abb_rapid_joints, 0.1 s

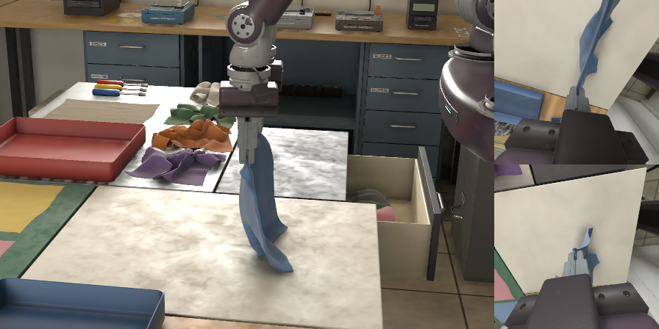R joints -15 44 5 95 0 35 102, 487 -77 1015, 0 0 -100, -100 -4 0, 4. L joints -12 33 24 87 0 35 -70, 480 102 1017, 1 0 -100, -99 -15 -1, 3. Torso joints 826. Base. Camera 329 1336 1456, 11 -93 -34, -99 -13 2
T_ROB_R: MoveAbsJ [-14.7,44.4,5.0,95.4,0.2,35.2,102.0], vmax, fine, tool0;
T_ROB_R: g_MoveTo 4.0;
T_ROB_L: MoveAbsJ [-11.7,32.9,23.9,87.3,0.2,35.3,-69.9], vmax, fine, tool0;
T_ROB_L: g_MoveTo 3.0;
Set_torso [826.5];
Set_base [0.0,0.0,0.0];

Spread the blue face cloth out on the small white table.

T_ROB_R: MoveAbsJ [-15.2,40.9,4.5,97.3,0.0,37.7,103.5], vmax, fine, tool0;
T_ROB_R: g_MoveTo 0.0;
T_ROB_L: MoveAbsJ [-11.0,29.6,23.1,89.1,-0.4,37.9,-74.1], vmax, fine, tool0;
T_ROB_L: g_MoveTo 0.0;
